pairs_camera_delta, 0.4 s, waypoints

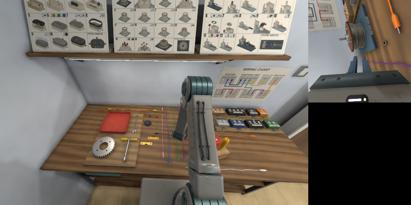R 253 134 866, 45 -26 85, -20 90 38, 14. Base. Head 2 41. Camera 760, 0 -75 -66

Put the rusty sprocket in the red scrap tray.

position x=+53 y=-18 z=+33 rotation rx=+9.5 ry=+16.9 rz=+1.9 | base forward=+0 left=+0 turn_left=+0.0
